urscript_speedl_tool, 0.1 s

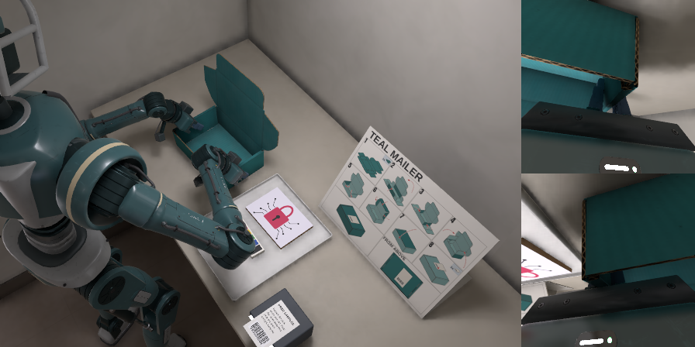R -74 1204 871, 44 83 35, -63 0 77, 9. L -226 1190 1060, 46 82 35, -63 3 78, 15. Base. Camera 1234, -1 81 59, 100 2 0

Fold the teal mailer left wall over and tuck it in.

speedl(in_tool([0.000, 0.000, 0.000, 0.00, 0.00, 0.00]), a=5) # right
rq_move(245) # right
speedl(in_tool([0.000, 0.000, 0.000, 0.00, 0.00, 0.00]), a=5) # left
rq_move(253) # left
set_base([0.000, 0.000, 0.00])
